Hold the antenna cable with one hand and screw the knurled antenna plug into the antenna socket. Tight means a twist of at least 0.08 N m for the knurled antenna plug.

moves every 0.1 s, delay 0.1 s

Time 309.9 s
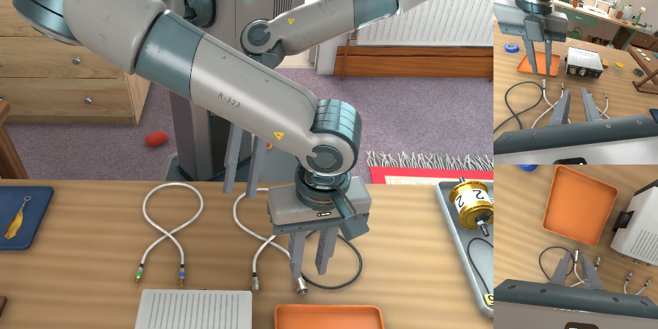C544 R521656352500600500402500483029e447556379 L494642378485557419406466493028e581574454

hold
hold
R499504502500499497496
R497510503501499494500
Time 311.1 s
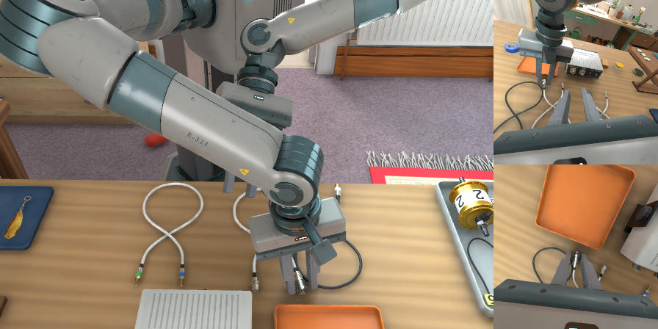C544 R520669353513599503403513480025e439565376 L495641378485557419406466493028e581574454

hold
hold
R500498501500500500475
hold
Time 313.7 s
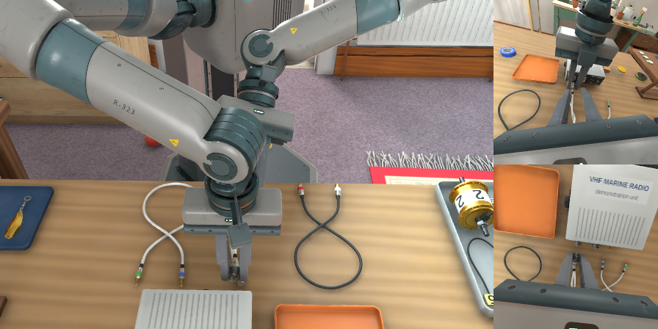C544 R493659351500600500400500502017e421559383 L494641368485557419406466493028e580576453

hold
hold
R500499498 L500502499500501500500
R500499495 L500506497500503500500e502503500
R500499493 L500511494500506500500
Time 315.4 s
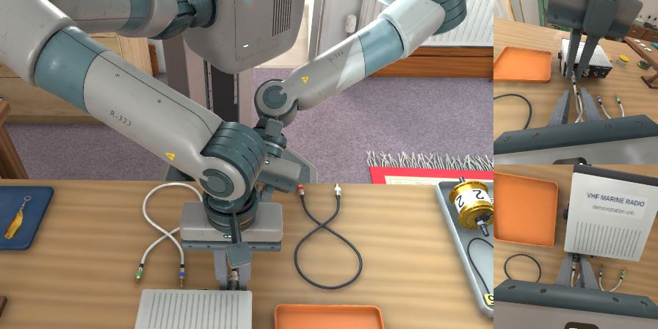C544 R493659345500600501400500502017e422560382 L493659359474557422406466506028e580590450

hold
hold
hold
hold
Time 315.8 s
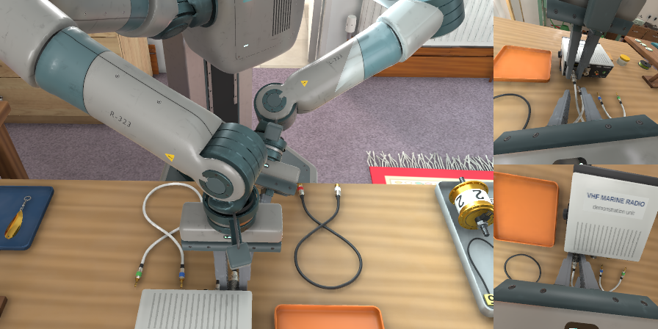C544 R493659345500600501400500502017e423561381 L493660358474557422406466506028e579591449

L500499501500500500472
R500498499
R500498500
R500498500499500497500
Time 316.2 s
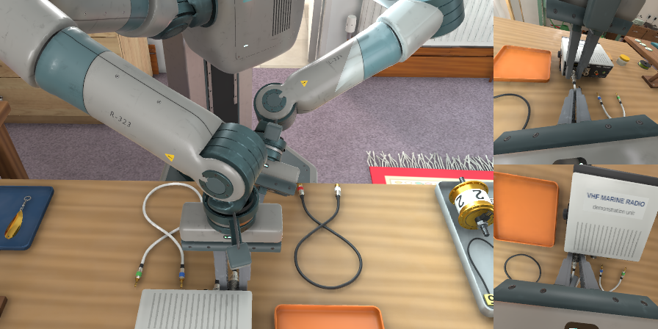C544 R493659345500600501400500502017e423561381 L493660358474557422406466506004e579591449

R500498500499500494500
R501498500499500489500
R501498500499500485500 L500499500
R501497500499500481500
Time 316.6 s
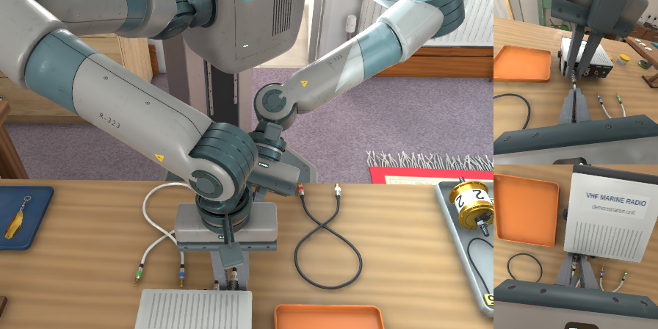C544 R493659345506600501400506501017e418563382 L493660358474557422406466506004e579591449

R501497500499500480500
R501497500499500480500
R501497500499500480500
R502497500499500480500
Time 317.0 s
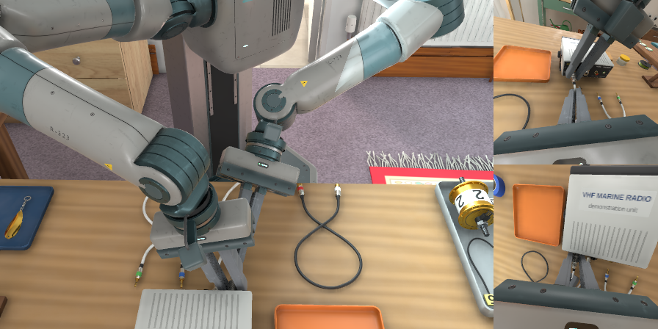C544 R493659345528596501404528501017e403572386 L493660358474557422406466506004e579591449

R502497500499500480500
R502497500499500482500 L501499501
R501497500499500485500
R501497500
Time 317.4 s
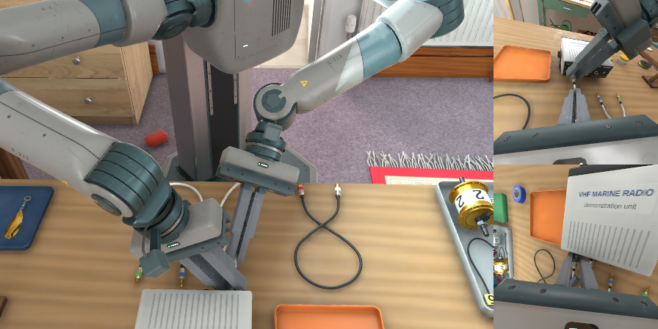C544 R494659345549587500413549501017e390585390 L493660358474557422406466506004e580591449

R501497500500500495500
hold
hold
hold
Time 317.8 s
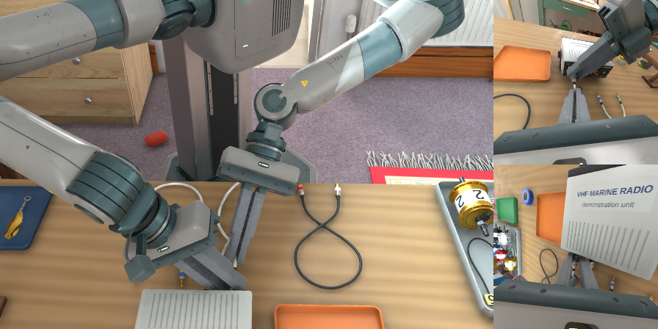C544 R494659345556583501417556501017e386590392 L493660358474557422406466506004e580591450

R501498501498501507510
R501499501497501516509e523473488
R499501503495502532500e547455477
R498502504493503544500e573448468
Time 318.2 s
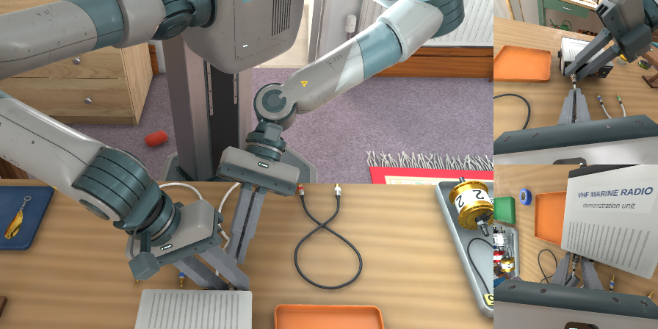C544 R494659345550586499414550501027e389586391 L493660358474557422406466506005e580591450

R497501504491502550500e595441467
R497499503492501550500e605452470
R496498502495500549500e608472473
R496498501498500550500e614490477
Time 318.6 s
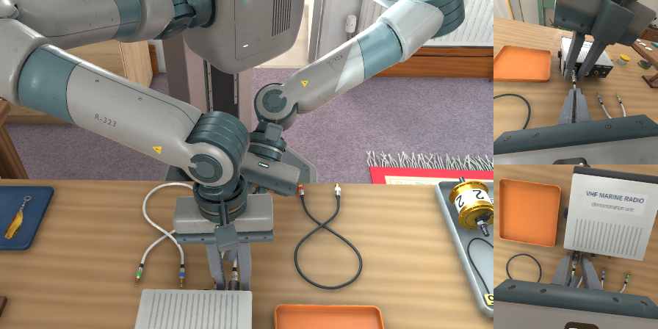C544 R493660346499600491400500501026e417568381 L493660358474557422406466506004e580591449

R497498502499500548500e616499484
R498497502500499544500
R499496503500500534500e581512496
R499497502500500520500
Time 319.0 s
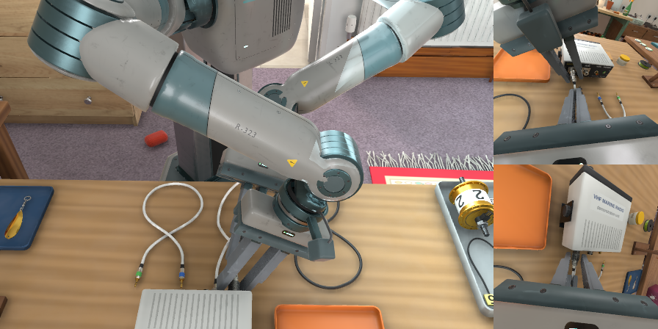C544 R492659346446584489416446501026e454565375 L493660358474557422406466506004e580591449

hold
R499498501
L500499501
hold
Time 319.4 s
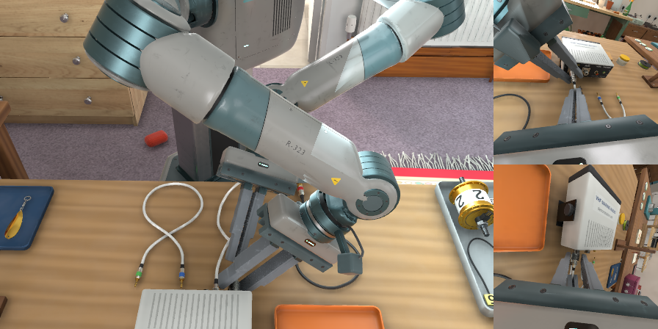C544 R491659346432573489427432501026e465568374 L493660358474557422406466506004e579591449

R500499501500500498486
R500499501500500493500
R500499501499500485500
R501500501499500473500
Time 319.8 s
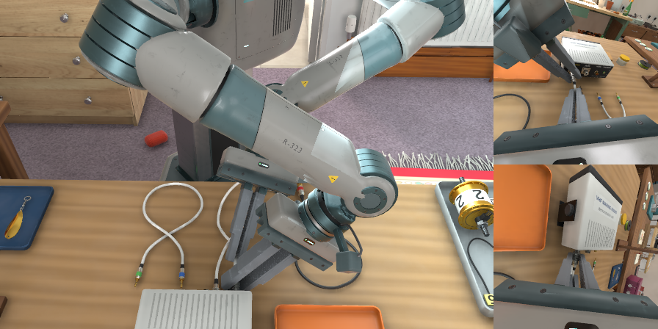C544 R492659346436576489424435501017e464567374 L493660358474557422406466506004e579591449

R501500501499500464500
R502500500499500459500e405503509
R502500501500500459500
R503499501500500459500
